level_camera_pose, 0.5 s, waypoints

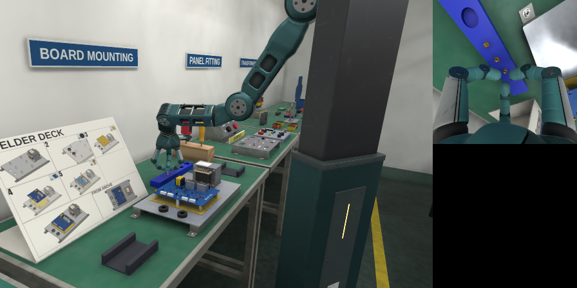R -167 426 1108, 0 100 0, 9 0 -100, 17, tips 0 -16 136, 15 9 136, -14 8 136. Base. Camera 1270, 2 27 96, 100 -6 0
R458607527500600500509500400017t500500500i500500500m500500500 B500500500

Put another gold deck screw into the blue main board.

R458612527500600500509500400017i500501500
